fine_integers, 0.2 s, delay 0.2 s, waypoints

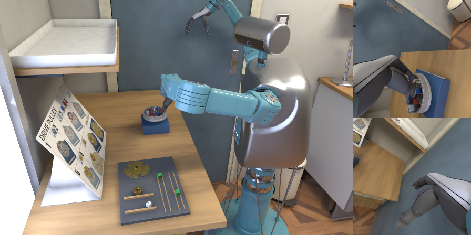R 418 -366 383, 0 0 -100, 100 0 0, 96, tips 15 -12 123, 21 106 124, 4 106 125. L 501 59 109, 39 -3 -92, 9 100 1, 2, tips 15 -34 124, 16 -57 126, 7 -45 63. Base. Camera 215 1153 694, 17 -86 -48, -98 -21 2
41755,-36557,38314,-22214,-22210,3,9600,1504,-1200,12308,2121,10562,12426,405,10632,12533,50126,5866,10929,1190,27369,-160,199,1495,-3418,12425,1587,-5703,12564,684,-4532,6254,0,0,0

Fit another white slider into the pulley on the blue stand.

41752,-36555,38316,-22214,-22211,3,9600,1500,-1198,12309,2123,10560,12426,403,10630,12534,50114,5893,10927,1211,27348,-265,603,1488,-3189,12434,1565,-6038,12612,682,-4530,6236,-12,58,4
